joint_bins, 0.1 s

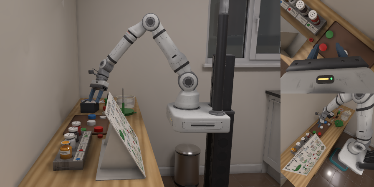R joints 8 28 111 -130 -35 -96, 616 16 184, 31 40 -86, 74 -67 -4, 57. Torso joints 589. Base. Camera 389 1484 513, -3 -98 -19, -100 3 1

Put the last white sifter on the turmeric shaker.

136 128 129 126 129 131 132 128 128 128 128
